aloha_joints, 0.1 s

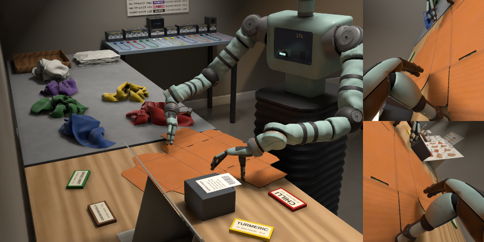R joints 33 29 -22 75 78 -50 -34, 591 -169 28, 32 13 -94, 57 77 30, 81, tips 19 -14 102, 18 89 104, 3 90 105. L joints 34 28 -22 74 78 -51 -35, 596 157 27, 32 -13 -94, -55 78 -30, 81, tips 15 16 101, 18 -89 104, 3 -90 105. Torso joints 281. Base. Camera 1447 1009 686, -57 -74 -37, -79 62 -2
[0.602, 0.482, -0.380, 1.288, 1.355, -0.882, -0.610, 1.00, 0.015, 0.016, 0.101, 0.018, -0.089, 0.104, 0.003, -0.090, 0.105, 0.580, 0.510, -0.377, 1.317, 1.360, -0.875, -0.587, 1.00, 0.019, -0.014, 0.102, 0.018, 0.089, 0.104, 0.003, 0.090, 0.105, 0.281, 0.000, 0.000, 0.000]

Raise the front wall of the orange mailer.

[0.601, 0.476, -0.377, 1.270, 1.371, -0.870, -0.645, 0.93, 0.012, 0.009, 0.104, 0.018, -0.089, 0.104, 0.003, -0.089, 0.105, 0.579, 0.504, -0.373, 1.294, 1.383, -0.861, -0.636, 1.00, 0.011, -0.009, 0.103, 0.018, 0.089, 0.104, 0.003, 0.090, 0.105, 0.280, 0.000, 0.000, 0.000]
